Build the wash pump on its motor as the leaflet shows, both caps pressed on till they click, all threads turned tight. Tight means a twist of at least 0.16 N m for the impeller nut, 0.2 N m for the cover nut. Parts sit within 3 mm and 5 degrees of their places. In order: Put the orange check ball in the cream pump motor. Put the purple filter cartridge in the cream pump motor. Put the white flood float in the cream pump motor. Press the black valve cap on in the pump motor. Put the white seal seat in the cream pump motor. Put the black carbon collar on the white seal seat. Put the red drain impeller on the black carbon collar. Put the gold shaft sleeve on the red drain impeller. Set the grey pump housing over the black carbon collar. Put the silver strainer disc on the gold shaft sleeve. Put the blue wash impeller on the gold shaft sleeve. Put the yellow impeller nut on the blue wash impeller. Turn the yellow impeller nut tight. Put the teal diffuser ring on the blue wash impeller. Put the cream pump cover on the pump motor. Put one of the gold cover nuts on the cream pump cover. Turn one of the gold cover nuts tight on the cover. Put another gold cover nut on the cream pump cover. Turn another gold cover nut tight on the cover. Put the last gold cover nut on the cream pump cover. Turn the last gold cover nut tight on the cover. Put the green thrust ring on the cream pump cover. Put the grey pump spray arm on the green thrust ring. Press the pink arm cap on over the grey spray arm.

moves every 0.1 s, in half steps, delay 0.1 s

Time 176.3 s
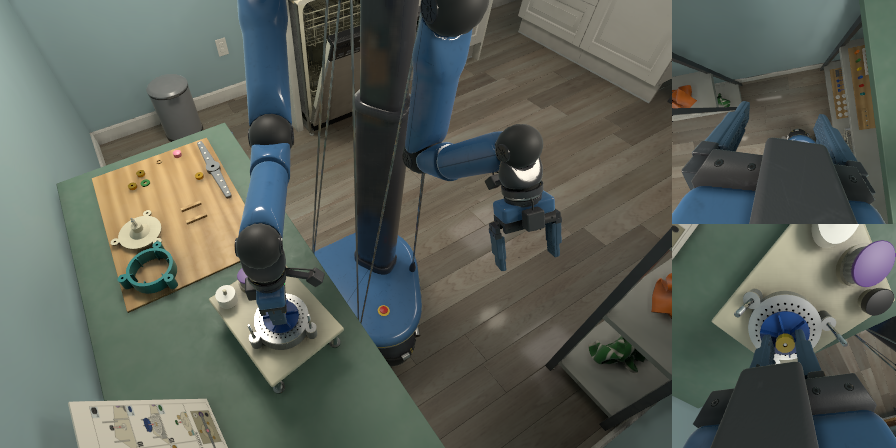C551 R461698354500600500465500594032e457647434 L585674368521588458403515481094e544674447

R500500500500388500500
R500500500500388500500
R502498501500386500500
R502498501500386500500
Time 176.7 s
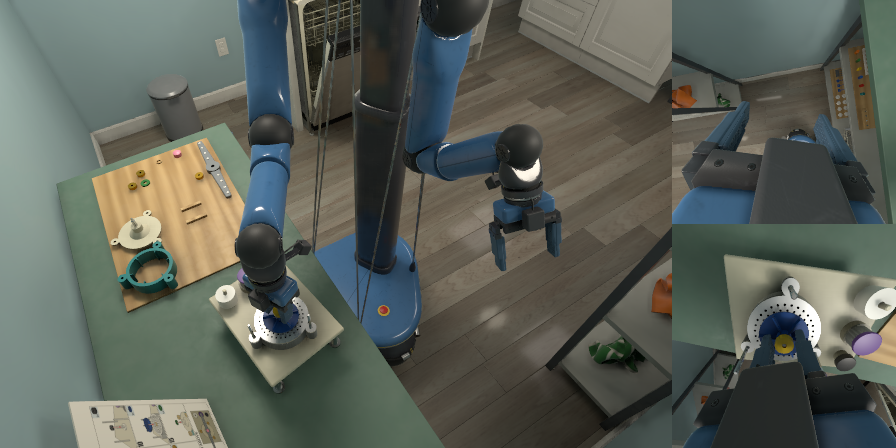C551 R461698354500600500403500524032e457647434 L585674368521588458403515481094e544674447

R500500500500386500500
R500500500500386500500
R500500500500386500500
R499500502500388500500
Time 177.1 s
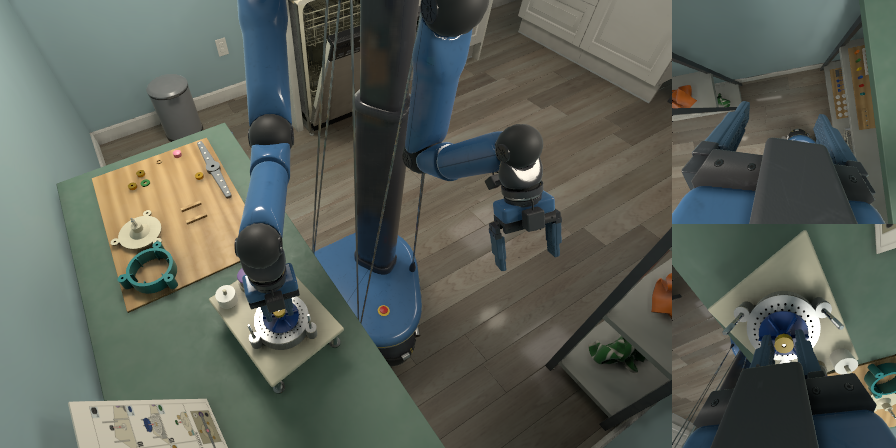C551 R461698354500600500413500450032e457647434 L585674368521588458403515481094e544674447

R499500502500388500500
R500500500500386500500
R500498500500386500500
R500498500499386502500
